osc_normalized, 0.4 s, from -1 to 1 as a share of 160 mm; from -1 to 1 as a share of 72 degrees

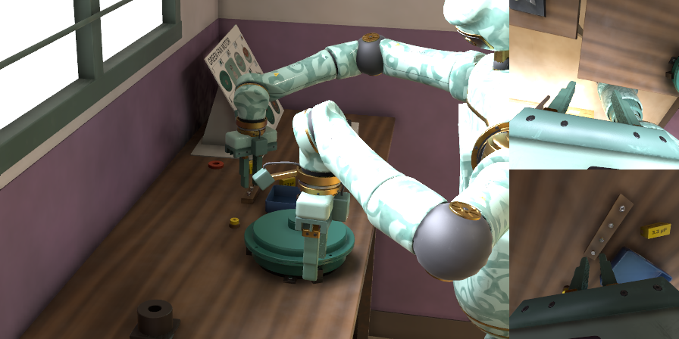R 616 -285 53, 1 0 -100, -72 -70 -1, 20. L 383 328 191, 1 1 -100, -4 -100 -2, 66. Base. Camera 240 1477 801, 19 -91 -37, -98 -21 1

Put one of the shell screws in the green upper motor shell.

[-0.004, 0.001, -0.137, 0.000, 0.000, 0.000, 0.63, 0.000, 0.000, 0.000, 0.000, 0.000, 0.000, -0.20, 0.000, 0.000, 0.000]
